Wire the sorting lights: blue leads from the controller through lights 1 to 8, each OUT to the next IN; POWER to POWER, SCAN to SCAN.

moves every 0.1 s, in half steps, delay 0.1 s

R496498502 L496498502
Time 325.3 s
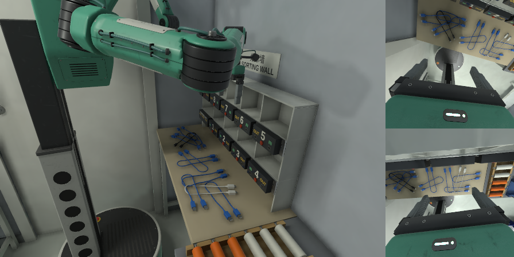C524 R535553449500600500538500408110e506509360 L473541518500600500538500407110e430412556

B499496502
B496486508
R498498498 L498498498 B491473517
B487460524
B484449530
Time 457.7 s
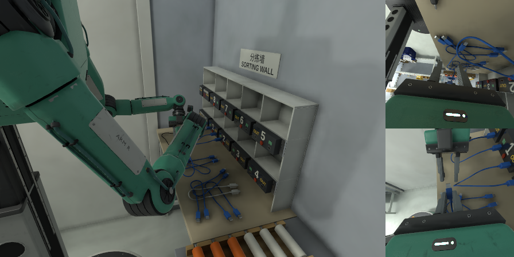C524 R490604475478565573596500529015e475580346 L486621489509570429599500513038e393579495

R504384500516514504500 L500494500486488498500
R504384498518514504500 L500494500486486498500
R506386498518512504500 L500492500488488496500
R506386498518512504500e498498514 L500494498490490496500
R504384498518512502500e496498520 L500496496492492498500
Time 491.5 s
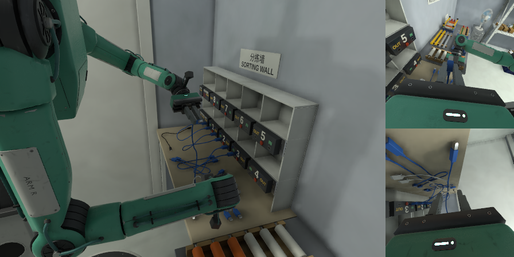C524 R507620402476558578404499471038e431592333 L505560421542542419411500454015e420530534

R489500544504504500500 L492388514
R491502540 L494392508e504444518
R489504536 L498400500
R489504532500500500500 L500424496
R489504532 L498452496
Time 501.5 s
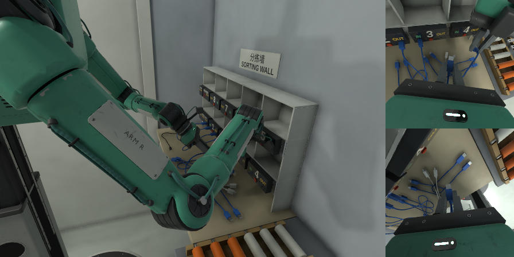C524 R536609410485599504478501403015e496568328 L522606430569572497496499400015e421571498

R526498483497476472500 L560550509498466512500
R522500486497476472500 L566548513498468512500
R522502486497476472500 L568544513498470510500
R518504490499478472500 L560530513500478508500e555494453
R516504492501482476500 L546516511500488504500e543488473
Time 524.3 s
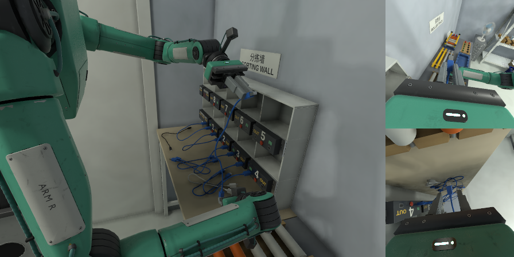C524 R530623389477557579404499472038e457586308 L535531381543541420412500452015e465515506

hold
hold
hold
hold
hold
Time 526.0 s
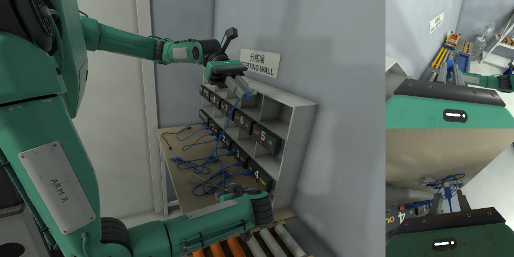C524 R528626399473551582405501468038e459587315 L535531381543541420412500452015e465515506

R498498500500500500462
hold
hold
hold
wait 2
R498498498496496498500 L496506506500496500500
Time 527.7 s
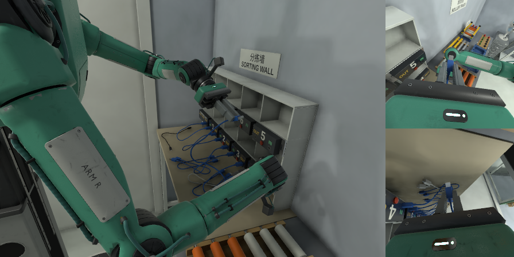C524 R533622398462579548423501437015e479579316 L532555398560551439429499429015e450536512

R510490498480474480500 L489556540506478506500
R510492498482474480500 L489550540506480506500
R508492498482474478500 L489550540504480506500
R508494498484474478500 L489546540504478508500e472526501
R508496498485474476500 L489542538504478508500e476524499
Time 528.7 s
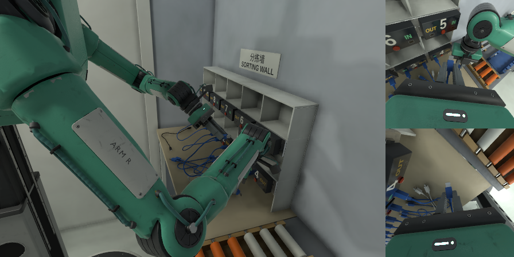C524 R538620397487599507461501408015e491571317 L528580419571563471463499407015e435552511

R508498500491476474500 L497534528504476508500
R506498500493476474500 L501534526502476508500
R506500502493474472500 L503532526502476510500
R508500502495474472500 L504532522502474510500
R512500502497474472500 L506532520502476510500
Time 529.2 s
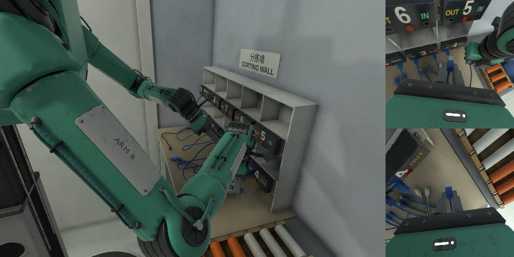C524 R540620397511599499484501401015e492570314 L528589426570570488484499401015e434557506

R512500502499474472500 L508532518502476510500
R512498502499474472500 L510528516500476508500
R514498502499474472500 L512526512500478508500e517510476
R516498504501474472500e505490476 L514524510500480508500
R518500506503474472500e503490474 L516522508500480508500
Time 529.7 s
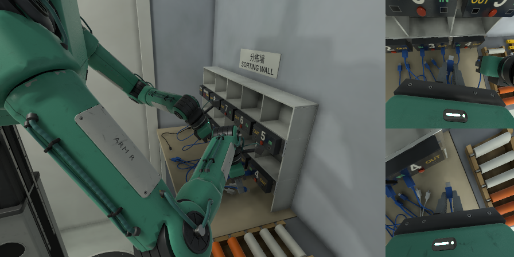C524 R544620398536593504508501400015e492568307 L532598430565576502505499400015e437561500

R520500508505476472500e499492474 L520522506498480508500
R526502507505478476500 L524524505498478508500
R534502509506482480500 L526526505498476508500
R532502507504490488500 L522520504500482506500
R524502507 L514512502500488504500
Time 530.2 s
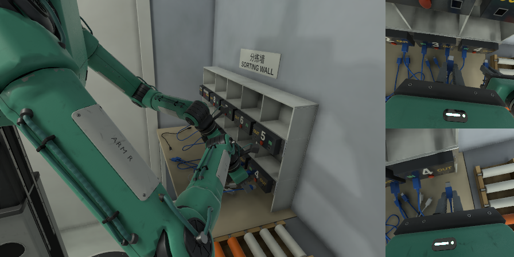C524 R552621400553583516527501404015e493567303 L538605432557581513525499403015e442563491

R512500506 L506502502
R504498504 L500500500498498502500
L498498500
L498498500500500500500
hold
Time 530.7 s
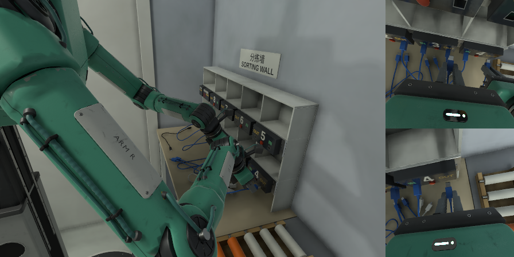C524 R555622401554583517527502404015e493566304 L540606432555582515528499404015e443563489

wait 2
R500500500498498504500
R504502502498498506500
R508502504498500506500
R510500504498500504500
R512498504
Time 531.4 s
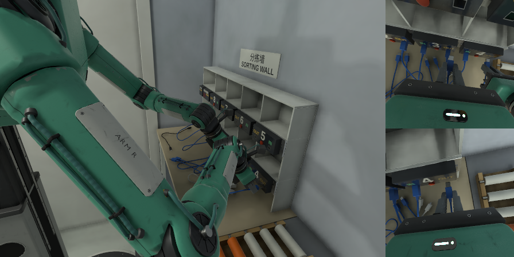C524 R556622401550585516528501404015e495566306 L540606432555582515528499404015e443563489

R512498504
R514500504
R516500504500500500500
hold
R508500502
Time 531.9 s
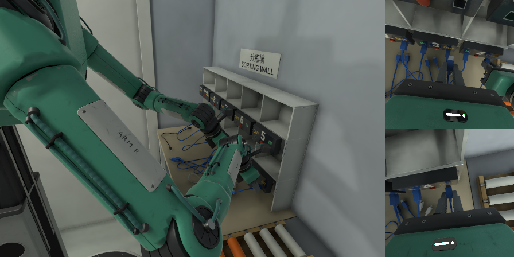C524 R558622402549586516528501404015e496565308 L540606432555582515528499404015e443563489

R508500502
hold
R510500502
R514500504
R522502506
R526502507
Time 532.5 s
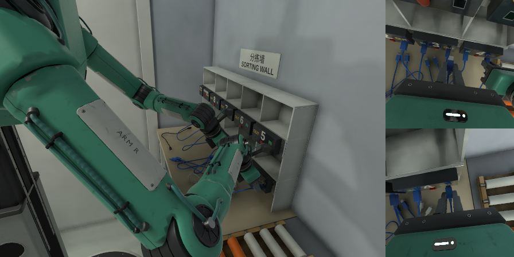C524 R560622403549586516528501404015e496565309 L540606432555582515528499404015e443563489

R526504507
hold
hold
hold
hold
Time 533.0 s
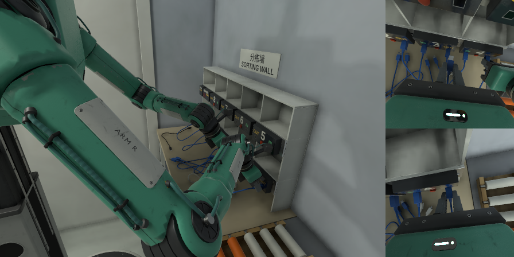C524 R560622403548586515528501404015e497565310 L539606432555582515528499404015e444563489

R518502504
R510502502
R502502500e500498494
R494500498
R494500498
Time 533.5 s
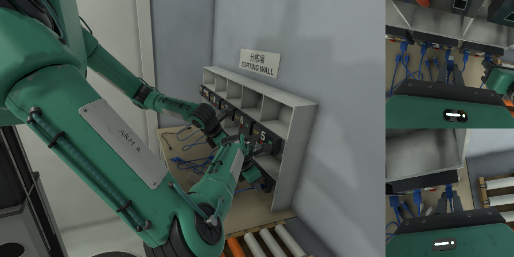C524 R560622403549586516528501404015e497565308 L540606432555582515528499404015e444563489

hold
hold
R494500498500500500511
hold
hold
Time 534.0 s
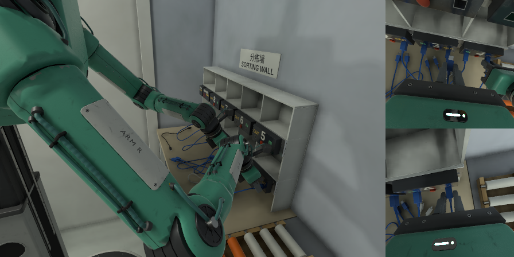C524 R559623402549585516528502404026e496565308 L540606432555582515528499404015e443563489

R498496500
R498490500
R496478500 L498496500
R484468496 L498494500
R466462489 L498492500
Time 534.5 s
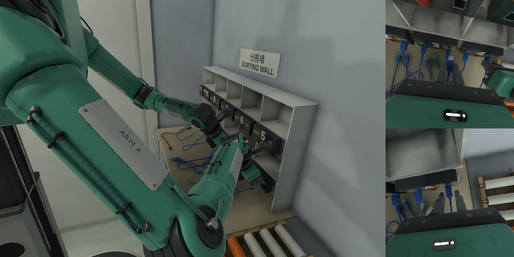C524 R558619402550585516528502404026e496564306 L540606432555582515528499404015e443563489

R440464479 L498492500
R415472470e479502456 L498492500
R399480466e473504451 L498492500
R397484464e469504453 L498490500
R397486464 L498486500
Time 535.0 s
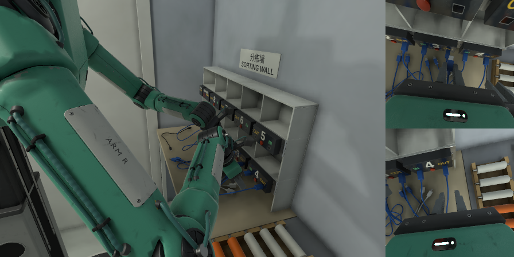C524 R537612394550585516528502404026e490565294 L540604432555582515528499404015e444563489

R397490464 L498480500
R397492462 L498476500
R395494460e463502459 L498474498
R411494466 L504466480
R440496477 L513456452e539486467
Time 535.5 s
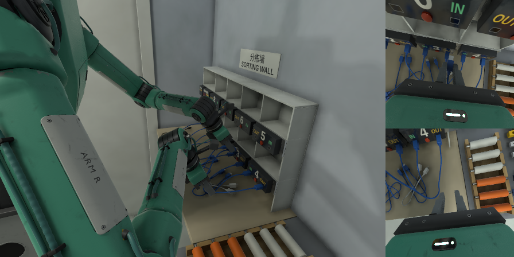C524 R511610385550585516528502404026e480566283 L540598430555582515528499404015e446561489

R466498489 L520448428e553482447
R486500494 L526448413e559482431
L526450407500498500500e556482425
R498498500 L524450407e554478421
L526454417e546474427
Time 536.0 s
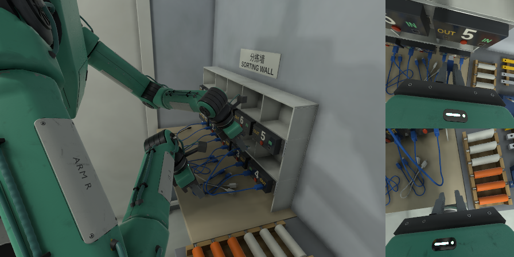C524 R507610383549585516528502404026e478566281 L547585408555582516529499404015e460556471

L531464439
L531478465
L530492491
L520500506
L508500506
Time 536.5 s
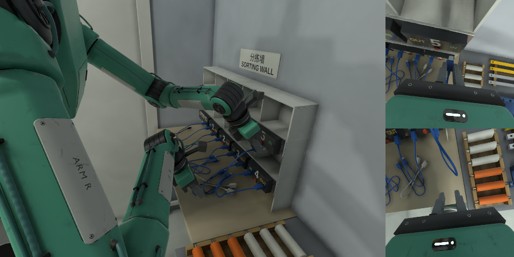C524 R507610383549585516528502404026e478566281 L555581400555582516529499404015e466552462

L502498502
hold
hold
hold
hold
hold
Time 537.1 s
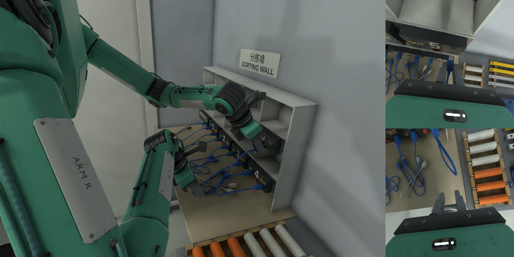C524 R507610383549585516528502404026e478566281 L556581400555582516529499404015e466552461

hold
L502498504
L508500504500502500500
L512500506
L514498506
L514498508
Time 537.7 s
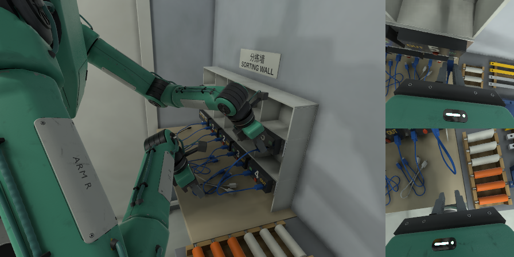C524 R507610383549585516528502404026e478566281 L558581400555582515528499404015e467551461

L512498508
L508498506
hold
hold
L510500506
L518500510
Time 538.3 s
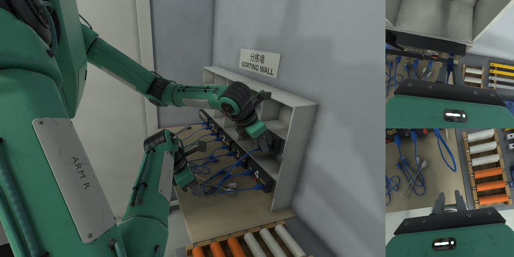C524 R507610383550585516528502404026e478566281 L560581401554583515528499404015e468550460

L522502512
L522502512
R500500502
hold
hold
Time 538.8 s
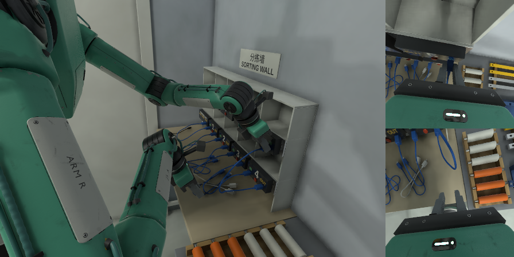C524 R506610383550585516528502404026e478566281 L561581401554583515528499404015e468549459

L512502508
L506500506
L498500504
L494498502
L492498502
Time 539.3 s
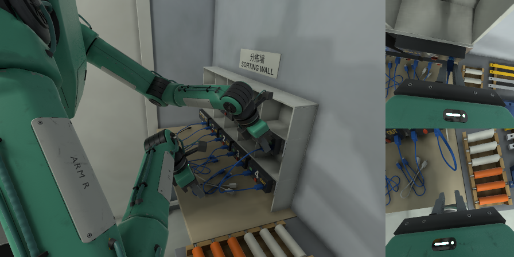C524 R507610383549585516528502404026e478566281 L561581401555582515528499404015e468550460

hold
hold
L492498502500500500511
hold
hold
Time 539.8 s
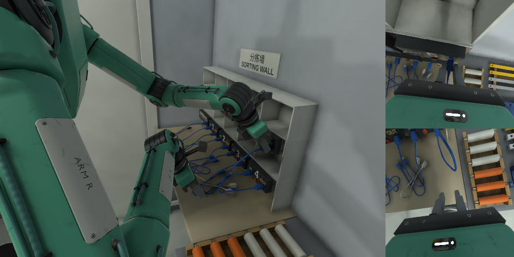C524 R507610383549585516528502404026e478566281 L560581401555582515528499404026e467551461

hold
L498494500
L496484500e508488502
R498500498 L490474500
R496500498 L482466500500498500500
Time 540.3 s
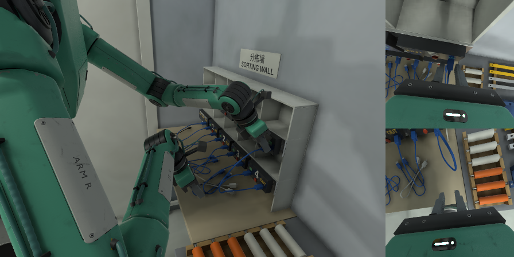C524 R507610383549585516528502404026e478566281 L560579401555582515528499404026e468549461

L478474498
R496496502 L476490499500498502500
R498496504 L482504502500498502500
L490504502
hold
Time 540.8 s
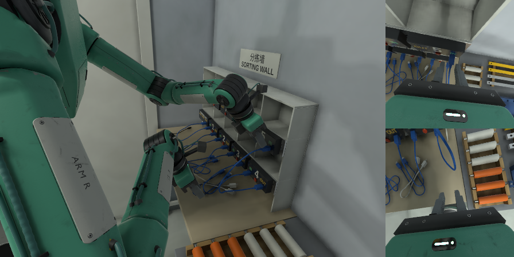C524 R507610383549585516528502404026e478566281 L556576401554583516529499404026e467550462

hold
hold
B501504500
B504515499
B509531499
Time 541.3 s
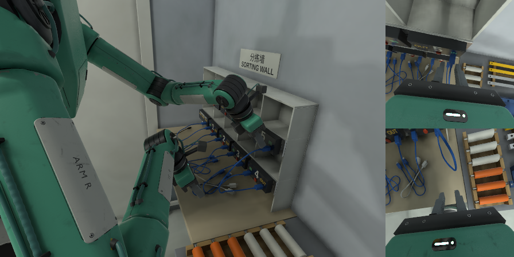C524 R507610384549585516528502404026e477566284 L555576402554583516529500404026e467550465

R498498510498498500500 L496498512 B512544498
B514550498
R496498508 B513547498
B511539499
B507525499
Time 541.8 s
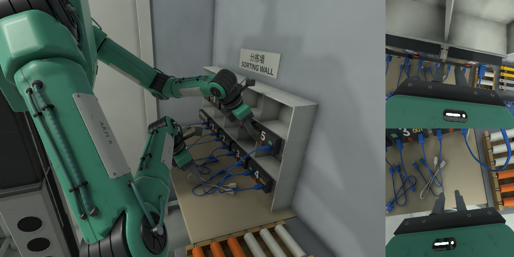C524 R505610410549586515528501404026e475566307 L553576428554583515529498404026e466550488

hold
hold
hold
hold
hold
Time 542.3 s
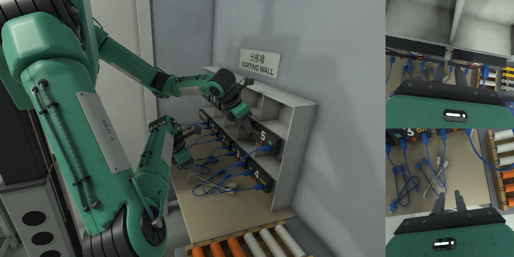C524 R505610410549586516528502404026e475566309 L553576427554583516529499404026e466550490

hold
hold
hold
hold
hold
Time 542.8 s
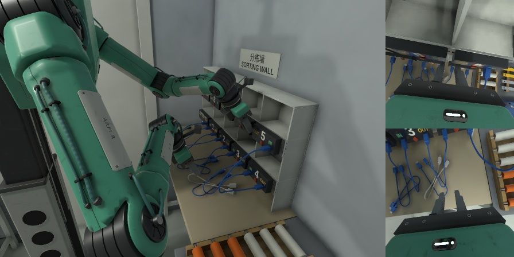C524 R505610411549586516528501404026e475566309 L553576428554583515529499404026e466550490

R496500508500494500500 L490500508498498502512
R494500516500488500500 L482506516498494506500
R493504526500478498500 L471512527496488512500
R489506534500470498500 L463518533494482516500
R487508540502464500500 L457522539492480518500
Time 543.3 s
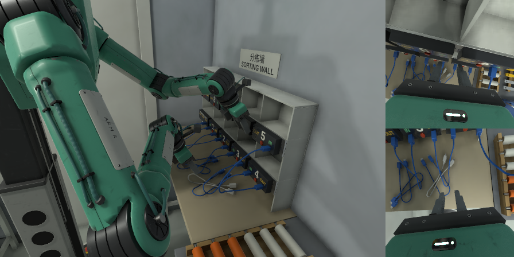C524 R504611415547585523542501409026e476565310 L548579433546587517536499407038e463552492

R485508544502462500500 L451524543490478518500
R487508544502460498500 L451522545490478518500
R485508546500460498500e530488513 L451524545490478520500
R487508544500460500500 L451524541488480520500
R487508544502460500500 L453524541488478518500e474520523
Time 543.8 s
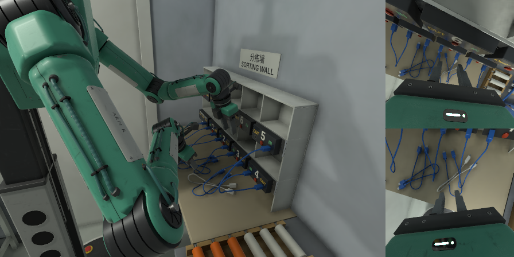C524 R500614427537585539571501430026e483563313 L536586444527595516554499416038e456559496

R487510544502460500500 L453524543488478516500
R485508546502460500500 L451524543488478518500
R485508546502462500500 L451524543486478518500
R487508546502462500500 L451524543484478516500
R487510546502460500500 L451524543484478514500
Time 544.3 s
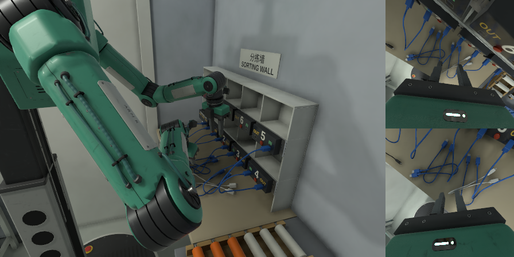C524 R497616439521584551591502459026e490560318 L524593455509599507570499428038e447566502

R485510544502460500500e541480535 L453522543484478514500e461520525
R485510544502460500500e543478539 L453524541484480514500e465508541
R487508544500460498500e543478543 L455524541484480514500e469496559
R487510546500460500500e541478549 L455522543484478512500e467488569
R485510546502460500500e541476551 L453522545482478512500e464486573
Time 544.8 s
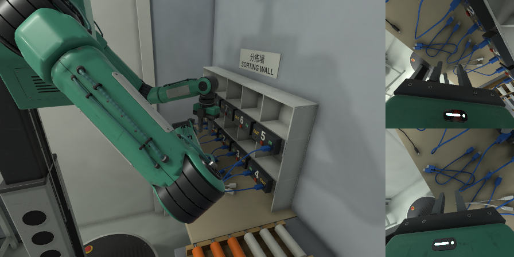C524 R494619451502583556600501495026e500555329 L513599466496600494582499443038e437568515

R487510544502460500500 L451524543480478512500e460484573
R487510544502460500500 L453524541480478510500e453492559
R487508544502462500500 L455522539480478510500e445504541
R485510544502460500500 L453522539480478510500
R485510542500460500500 L453522539480478508500
